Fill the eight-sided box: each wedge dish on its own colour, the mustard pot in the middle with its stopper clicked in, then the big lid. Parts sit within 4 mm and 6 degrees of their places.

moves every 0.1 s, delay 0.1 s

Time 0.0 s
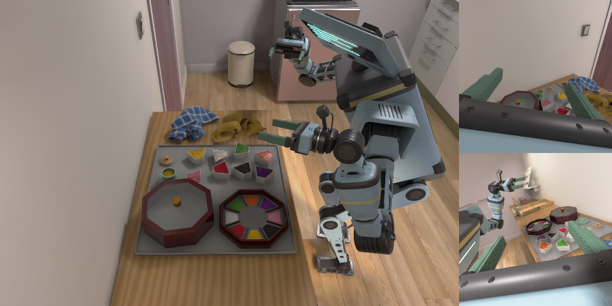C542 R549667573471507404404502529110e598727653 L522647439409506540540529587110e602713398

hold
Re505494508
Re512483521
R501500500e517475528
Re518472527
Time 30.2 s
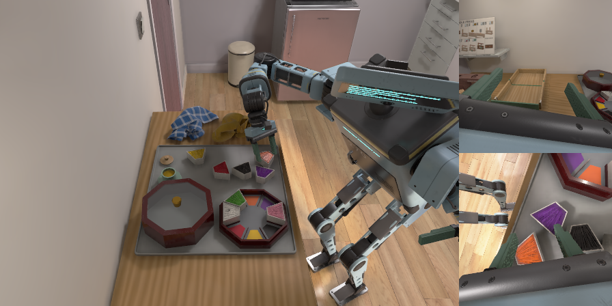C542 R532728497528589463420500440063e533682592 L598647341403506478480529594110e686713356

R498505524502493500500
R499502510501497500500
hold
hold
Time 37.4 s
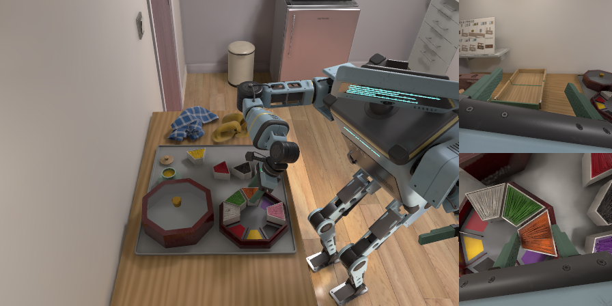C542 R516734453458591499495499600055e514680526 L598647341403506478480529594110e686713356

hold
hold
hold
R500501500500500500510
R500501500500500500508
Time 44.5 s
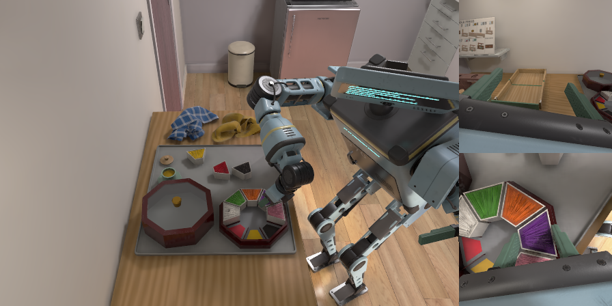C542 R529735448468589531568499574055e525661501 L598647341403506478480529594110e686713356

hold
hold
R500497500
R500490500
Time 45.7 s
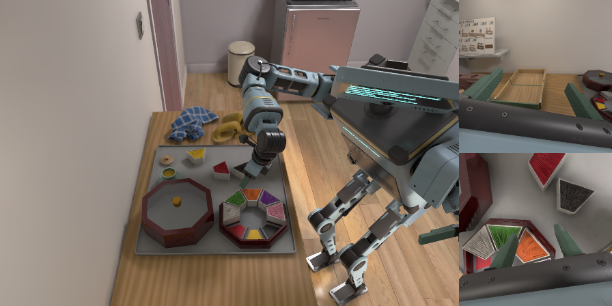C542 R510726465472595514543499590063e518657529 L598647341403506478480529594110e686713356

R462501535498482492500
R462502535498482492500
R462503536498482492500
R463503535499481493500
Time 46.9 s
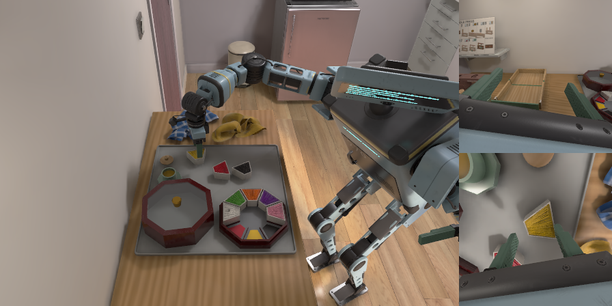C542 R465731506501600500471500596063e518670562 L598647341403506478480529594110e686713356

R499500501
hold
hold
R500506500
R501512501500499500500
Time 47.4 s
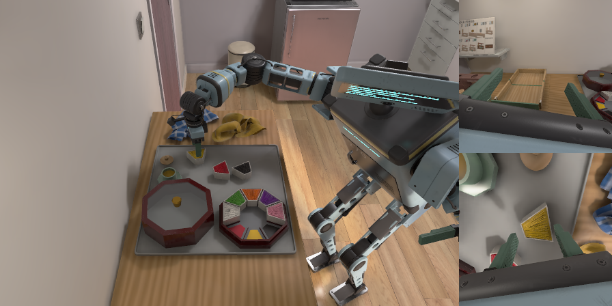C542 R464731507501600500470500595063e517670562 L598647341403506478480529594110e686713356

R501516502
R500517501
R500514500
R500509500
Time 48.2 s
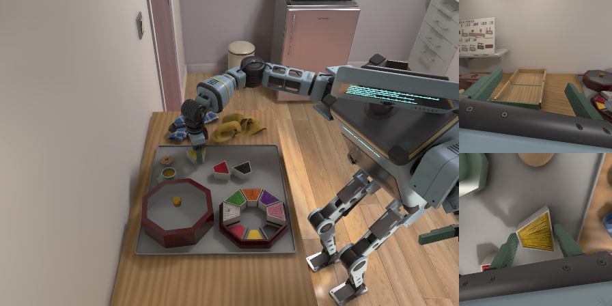C542 R464739507501600500469500595063e517674562 L598647341403506478480529594110e686713356

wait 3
R500500500500500500495
hold
hold
R501493499500499500500
R502485497500497500500
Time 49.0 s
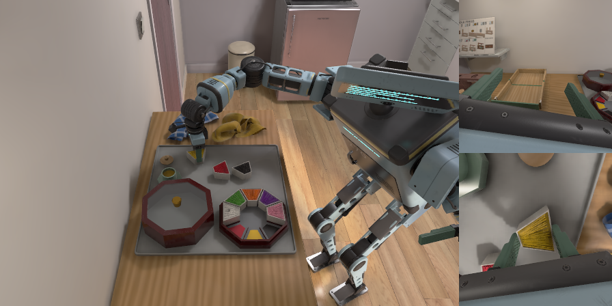C542 R464739507501600500469500595055e517674562 L598647341403506478480529594110e686713356

R505481491500492501500
R508482485500487500500
R511486481500484500500e499490492
R512489478500482500500
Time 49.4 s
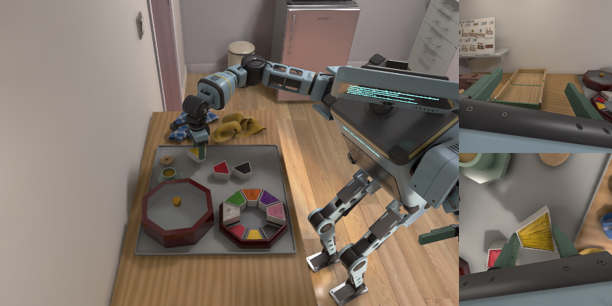C542 R467732503501600500456500590055e517671561 L598647341403506478480529594110e686713356

R512490478500480500500
R512491478500480500500
R513492478500480500500
R513493478500481500500
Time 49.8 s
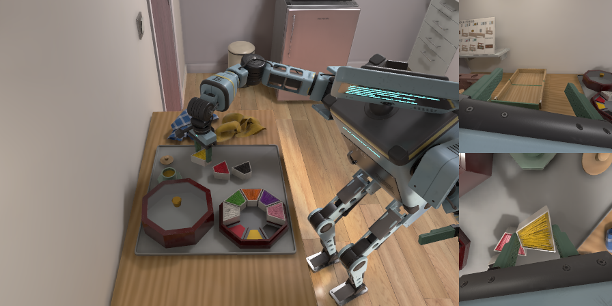C542 R472728493500600501432500573055e517668557 L598647341403506478480529594110e686713356

R513493478500481500500
R512493478500480500500
R512493478500480500500
R512493478500480500500
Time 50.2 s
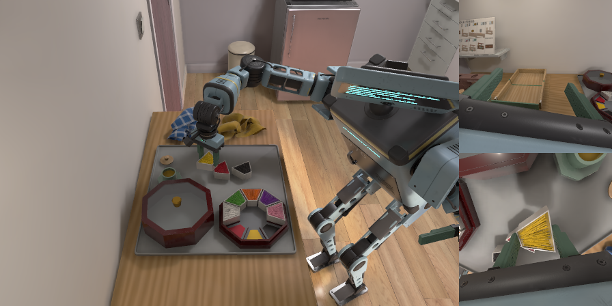C542 R478725484500600501413500550055e516667552 L598647341403506477480529594110e686713356

R512493478500481500500
R513493478500481500500
R513493478500480500500e499495484
R513493478500480500500e500494485
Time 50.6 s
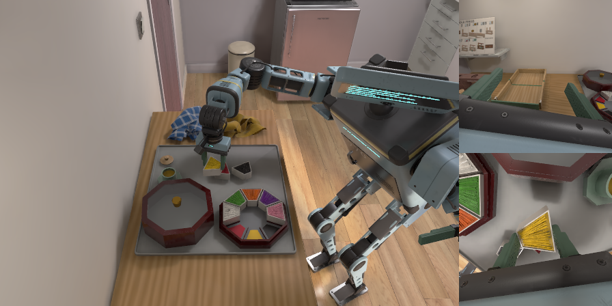C542 R483723476500600501404500527055e515666546 L598647341403506477480529594110e686713356

R512493478500481500500e500495484
R512494479500481500500e500496484
R512496479500480500500
R512498478500480500500
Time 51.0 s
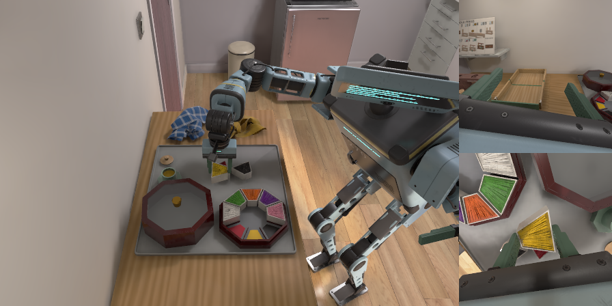C542 R489720465500600501400500494055e515664539 L598647340403506478480529594110e686713356

R513501478500481499500
R513502478500481500500
R512503478499480500500
R512503478499480500500
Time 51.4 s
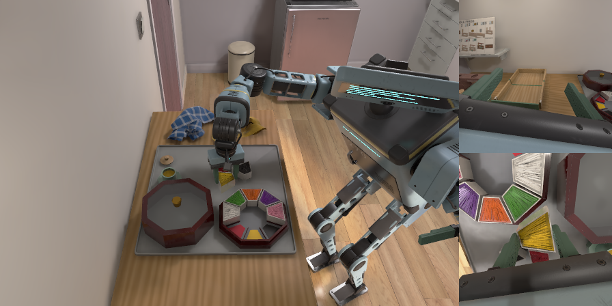C542 R494721456500600501406501465055e515664531 L598647340403506477480529594110e686713356

R512503478500481500500
R513503478500481500500
R513502478500480500500
R513502478500480500500
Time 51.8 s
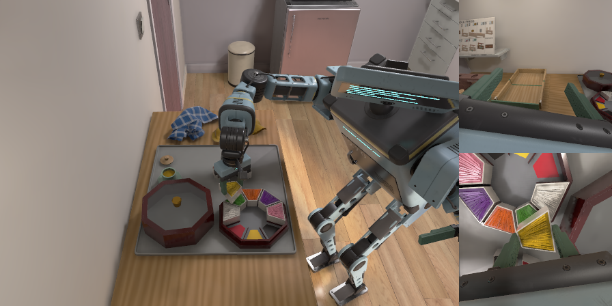C542 R500722447501600500421501439055e516666523 L598647340403506477480529594110e686713356

R512503478500481500500
R512503479500481500500
R513503479500480500500
R513503478500480500500
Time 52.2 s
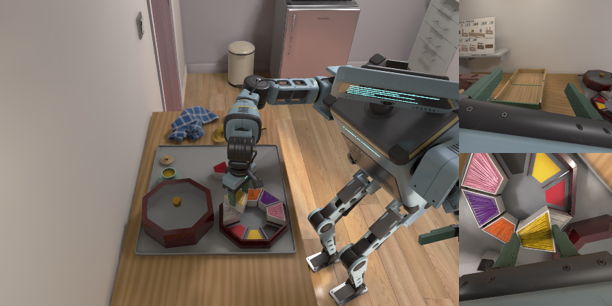C542 R505723437501600500442501419055e518667514 L598647340403506477480529594110e686713356

R512503478500481500500
R512502478499481500500
R512503478499480500500
R512503478500480501500
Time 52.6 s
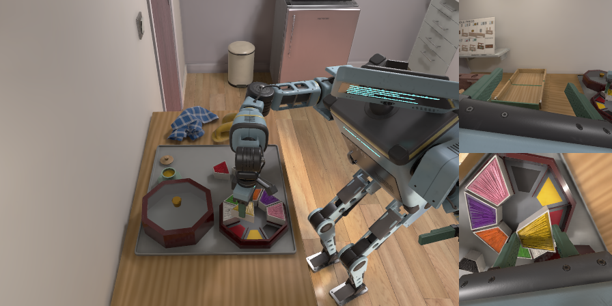C542 R511725428501600500468500405055e521669506 L598647340403506477480529594110e686713356

R513503478500481501500
R513502479500481500500
R510502483500484500500
R507501487500488500500
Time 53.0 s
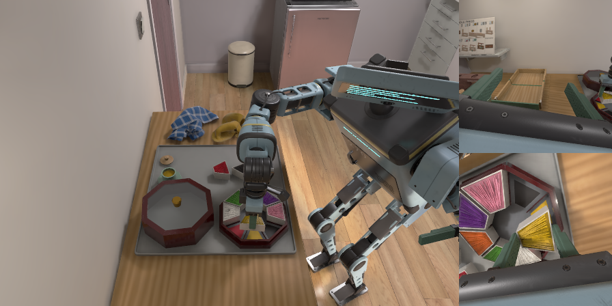C542 R517726419501600500496500400055e525670497 L598647340403506477480529594110e686713356

R504501493500494500500
hold
hold
hold
hold
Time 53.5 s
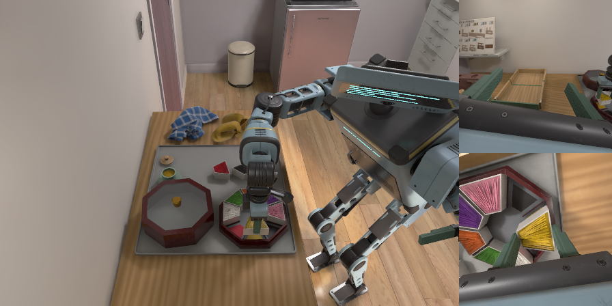C542 R518727416500600500504500400055e527671493 L598647341403506478480529594110e686713356

R500503500
R499508500500500499500
R499512500
R500513500
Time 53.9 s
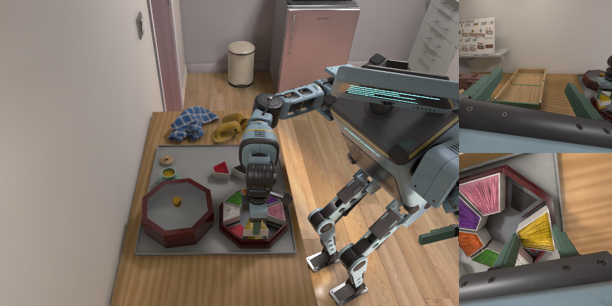C542 R518729416501600500504500400055e527672493 L598647341403506478480529594110e686713356

R501511499
R500509498
R500508498
R500507499
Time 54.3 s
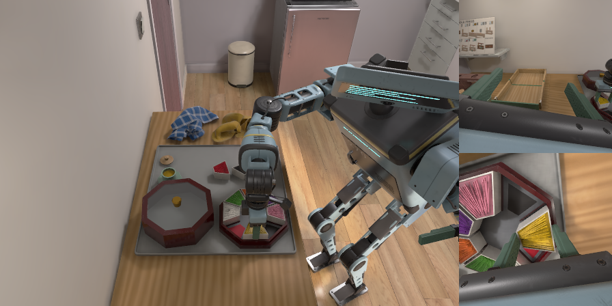C542 R518733416501600501504500400055e527675492 L598647341403506478480529594110e686713356

R500506500
R500504500
R500502500
hold
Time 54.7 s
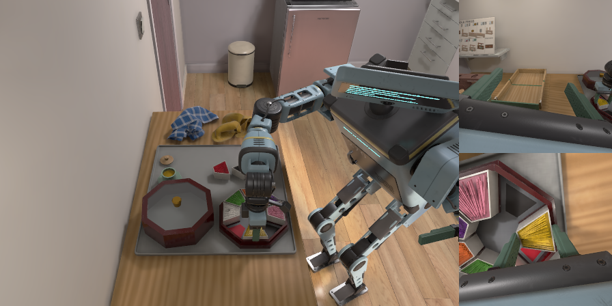C542 R518736416501600501504500400055e527676492 L598647341403506478480529594110e686713356

hold
R500500500500500500510
R500500500500500500508
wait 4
R500499500
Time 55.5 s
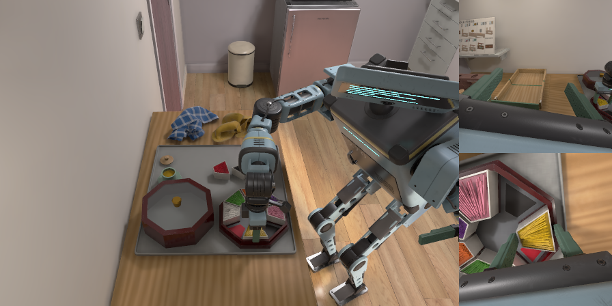C542 R518736416501600500504500400063e527676492 L598647341403506478480529594110e686713356

R500493500
R500486502500499500500
R499481512500497500500e494484513
R498479525500495500500e487483527
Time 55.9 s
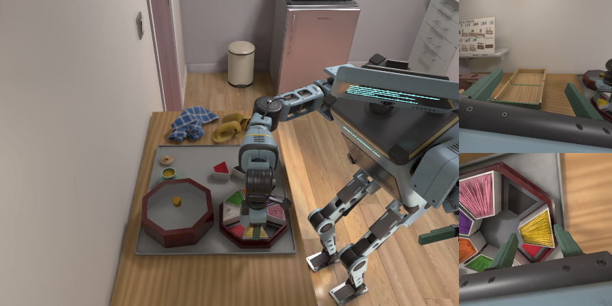C542 R518732417501600501505500400063e527675493 L598647340403506478480529594110e686713356

R496484540500492500500
R496492552500490500500
R495495556500489500500
R496498557500489500500
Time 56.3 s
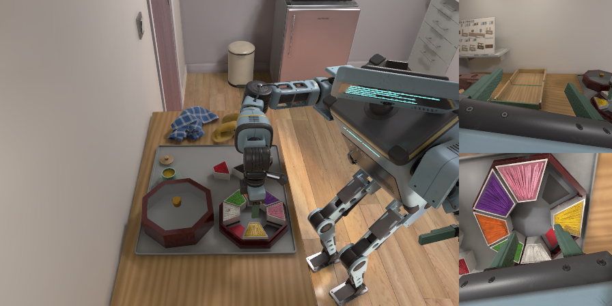C542 R516727435501600500517500402063e519669509 L598647341403506478480529594110e686713356

R496500557500489500500
R496502557501489499500
R495504557501489499500e498501555
R495506557501489500500e503501556
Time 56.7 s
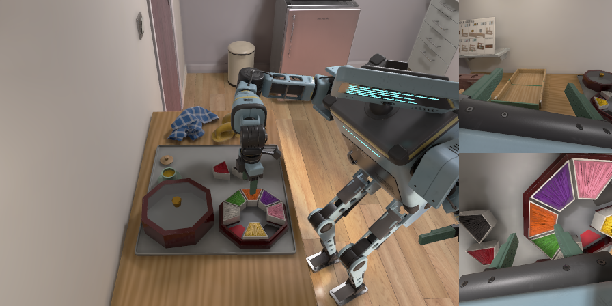C542 R514727459501600500533500406063e514670533 L598647341403506478480529594110e686713356

R496507556500489500500e506504555
R496508553500489500500
R497508543501491500500
R498506530501494500500
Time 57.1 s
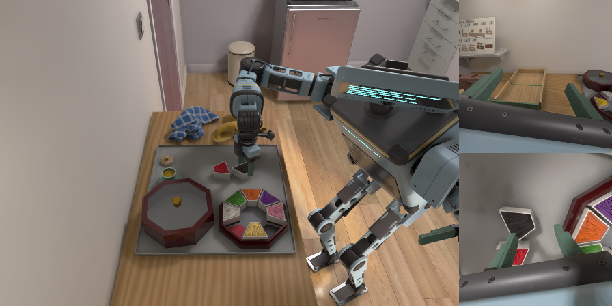C542 R512729480501600500547499411063e516671557 L598647341403506478480529594110e686713356

R499504515
hold
hold
hold
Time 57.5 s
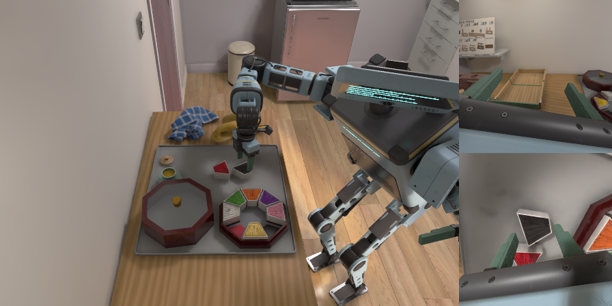C542 R511731488501600500551500414063e518673565 L598647341403506478480529594110e686713356

R499505499
R499511498
R499516498500499500500
R499518499
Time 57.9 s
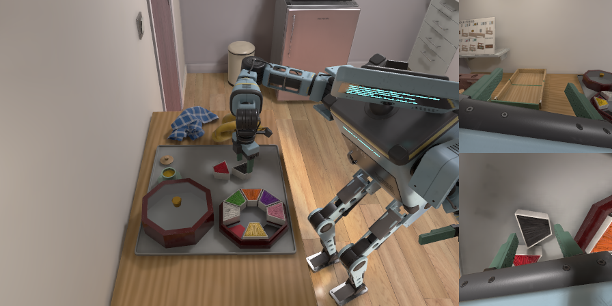C542 R511734487501600500551500414063e518674564 L598647341403506478480529594110e686713356

R499514500
R500508500
hold
R500501500
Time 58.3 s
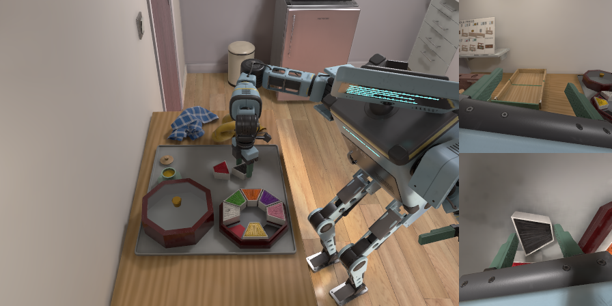C542 R511739487501600500552500415063e517677564 L598647341403506478480529594110e686713356

R500500500500500500488
hold
R500500500
hold
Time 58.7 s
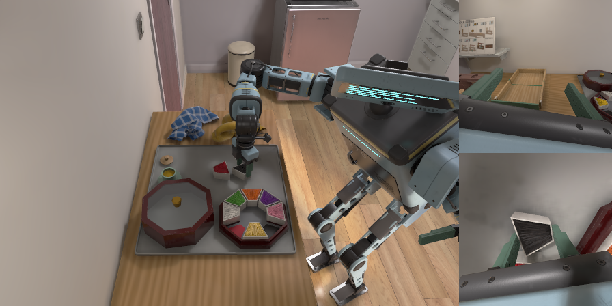C542 R511739487501600500552500415055e517677564 L598647341403506478480529594110e686713356

hold
R500500500500500500495
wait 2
R500493500
R500486499
R500477498500502500500e500487498
R501473496500504500500e500484497
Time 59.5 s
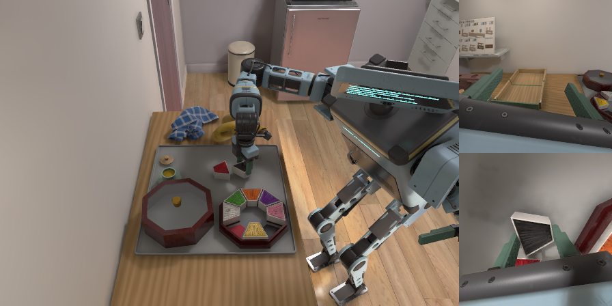C542 R511735487501600500552500414055e518676564 L598647341403506478480529594110e686713356

R502477492500509500500
R503486488500515500500
R504494486500518500500
R504496485500519500500
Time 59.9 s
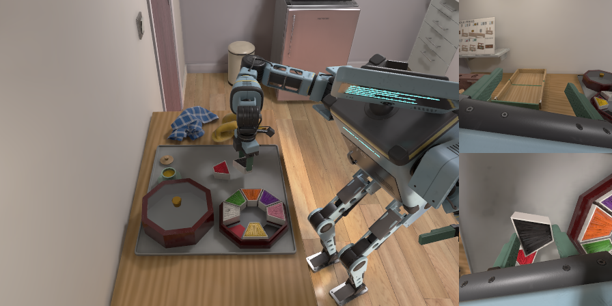C542 R512727483501600500537500407055e517671561 L598647341403506478480529594110e686713356

R504497485500520500500
R505497484500520500500
R505497484500519500500
R504497484500519500500
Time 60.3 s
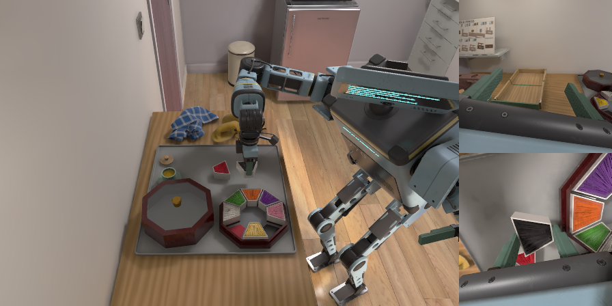C542 R514726477501600501508501400055e516670554 L598647341403506477480529594110e686713356

R504497484499520500500e498495484
R504497485499520500500e499493485
R505497485500519500500
R505498485500519500500
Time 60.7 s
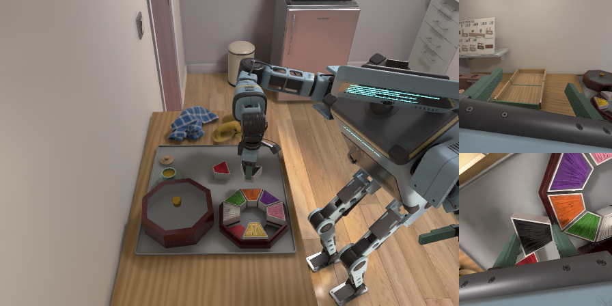C542 R515725470501600500479501402055e515668548 L598647341403506478480529594110e686713356

R504497484500520500500
R504498484500520500500
R504498484500519500500
R505498484500519500500
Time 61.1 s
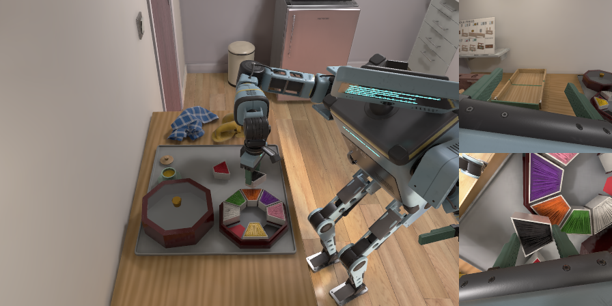C542 R517724463501600501452501412055e515667541 L598647341403506477480529594110e686713356

R505498485500520500500
R505499485500520500500
R504499485499519500500
R504499484499519500500e502493486
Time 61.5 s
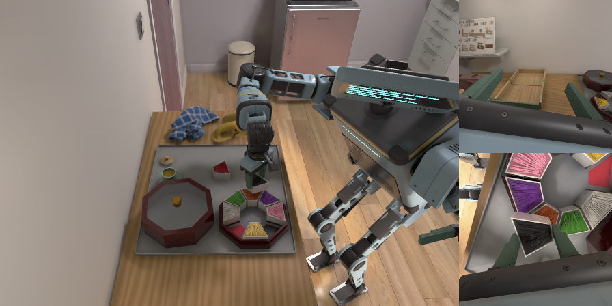C542 R520724457501600500428501430055e515666534 L598647341403506477480529594110e686713356

R504499484500520500500e502495485
R504499484500520500500e502497484
R505500485500519500500e502498485
R505499485500519500500e503496483
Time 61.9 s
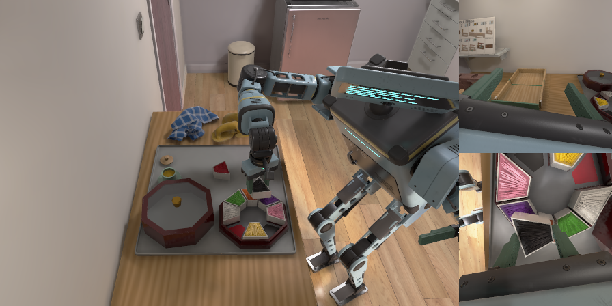C542 R521724450501600500411501454055e516664528 L598647340403506477480529594110e686713356

R504500485500519500500
R504500484500520500500
R504500484500520500500
R505500484500519500500
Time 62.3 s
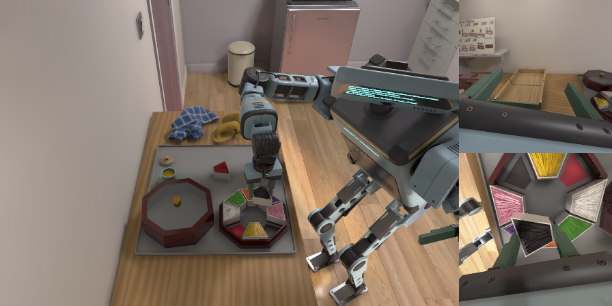C542 R523724443501600500402501482055e517663521 L598647340403506477480529594110e686713356

R505501484500519501500
R505501484500520501500
R504501485499520500500
R504501485499519500500
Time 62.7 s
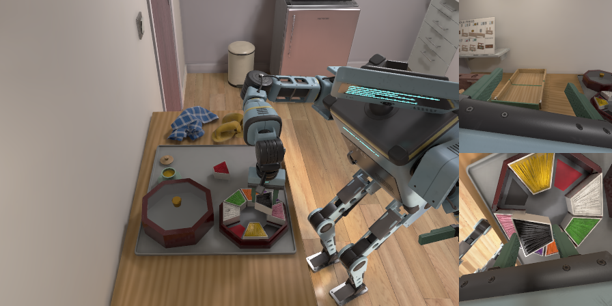C542 R525724437501600500400500507055e519663514 L598647341403506477480529594110e686713356

R504501485500519500500
R504501484500520500500
R505501484500520500500
R505502485500519500500
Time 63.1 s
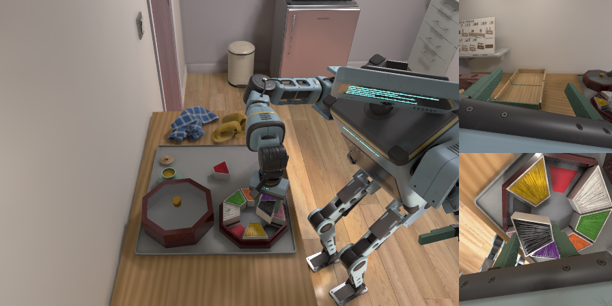C542 R527725430501600500408501540055e521663508 L598647340403506477480529594110e686713356

R504502485500519500500
R504502485500518500500
R504501488500514500500e507496487
R502501493500510500500
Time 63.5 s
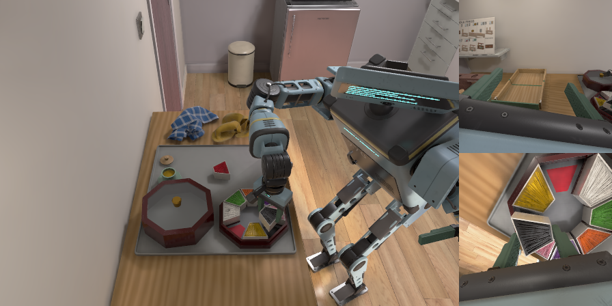C542 R529726423501600500422500563055e524663501 L598647340403506477480529594110e686713356

R501500497
R501500499
hold
R500499500
R500500500
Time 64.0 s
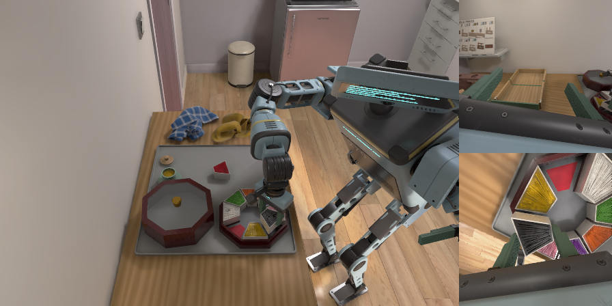C542 R530726422501600500426500567055e526662499 L598647340403506478480529594110e686713356

R500504500
R501509500
R501512500
R501513500
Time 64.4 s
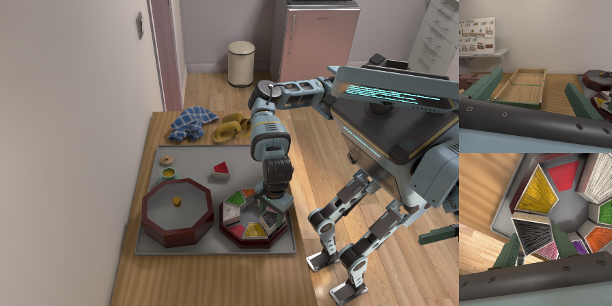C542 R530729422501600500426500567055e525663499 L598647340403506478480529594110e686713356

R501512499
R502510498
R501508499
R501507500
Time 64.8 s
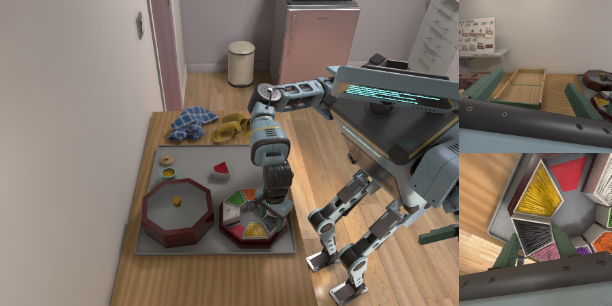C542 R531734422500600500426500567055e525666498 L598647340403506478480529594110e686713356

R500506500
R500504500
hold
hold
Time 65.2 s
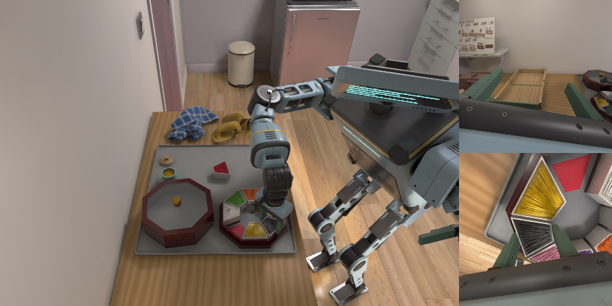C542 R531736422501600500426500567055e525667498 L598647340403506478480529594110e686713356

R500500500500500500510
R500500500500500500508
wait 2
R500499500
R500494500
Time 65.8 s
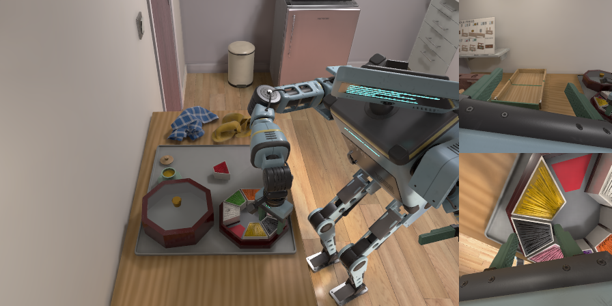C542 R531736422501600500426500567063e525667498 L598647341403506478480529594110e686713356

R499487501
R495482508499497501500
R489480517497493502500
R481484528495489504500
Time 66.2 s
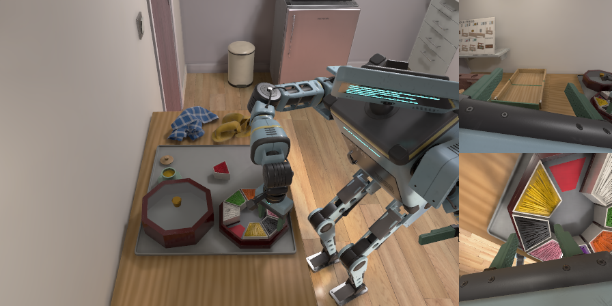C542 R530732423500600500425500566063e525665499 L598647340403506478480529594110e686713356

R476491536494485505500
R474496541493484504500
R474498542493483504500
R474499541493483504500e492503557
